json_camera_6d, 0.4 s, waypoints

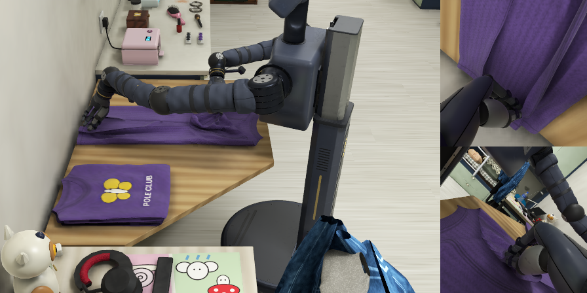R -3 -140 2093, -10 99 9, 12 10 -99, 0, tips 15 40 125, 22 50 126, 6 50 126, -12 47 121, -28 49 110. L -483 -69 2016, -52 85 -10, 5 -9 -99, 0, tips 15 -40 125, 22 -53 126, 4 -51 125, -12 -47 121, -28 -49 109. Base. Camera 1859, 2 -82 -57
{"right": {"position": [-0.003, -0.140, 2.093], "rotation": [0.988, 0.085, 0.130, 0.122, 0.102, -0.987], "gripper": 0.000, "thumb": [0.015, 0.040, 0.125], "index": [0.022, 0.050, 0.126], "middle": [0.006, 0.050, 0.126], "ring": [-0.012, 0.047, 0.121], "little": [-0.028, 0.049, 0.110]}, "left": {"position": [-0.483, -0.069, 2.016], "rotation": [0.852, 0.524, 0.000, 0.054, -0.089, -0.995], "gripper": 0.000, "thumb": [0.015, -0.040, 0.125], "index": [0.022, -0.053, 0.126], "middle": [0.004, -0.051, 0.125], "ring": [-0.012, -0.047, 0.121], "little": [-0.028, -0.049, 0.109]}, "base": [0.000, 0.000, 0.000]}

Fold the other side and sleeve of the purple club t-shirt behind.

{"right": {"position": [-0.003, -0.149, 2.060], "rotation": [0.987, 0.083, 0.138, 0.130, 0.093, -0.987], "gripper": 0.000, "thumb": [0.020, 0.079, 0.104], "index": [0.018, 0.028, 0.115], "middle": [0.005, 0.040, 0.120], "ring": [-0.012, 0.047, 0.121], "little": [-0.028, 0.049, 0.110]}, "left": {"position": [-0.484, -0.070, 2.003], "rotation": [0.871, 0.491, 0.021, 0.045, -0.036, -0.998], "gripper": 0.000, "thumb": [0.020, -0.080, 0.104], "index": [0.019, -0.029, 0.115], "middle": [0.005, -0.041, 0.120], "ring": [-0.012, -0.047, 0.121], "little": [-0.028, -0.050, 0.109]}, "base": [0.000, 0.000, -0.001]}
